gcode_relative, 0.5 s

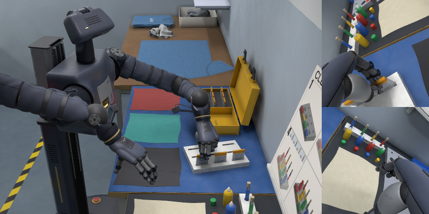R 367 -395 211, 0 0 -100, 100 0 0, 96, tips 15 -12 123, 21 106 124, 4 106 125, -13 107 122, -28 104 102. L 527 -60 67, 0 -1 -100, -47 88 0, 2, tips 15 -38 125, 24 -55 125, 6 -55 126, -10 -41 58, -21 -40 53. Base. Camera 681 -1268 946, -22 85 -48, 97 25 -1

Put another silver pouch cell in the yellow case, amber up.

T2 G91 G1 X-0.8 Y5.6 Z72.3 A0.5 B0.0 C0.5 S0.0
T2 M100 (ring) -0.8 -1.3 -1.9
T2 M100 (little) -0.5 -1.0 -1.7
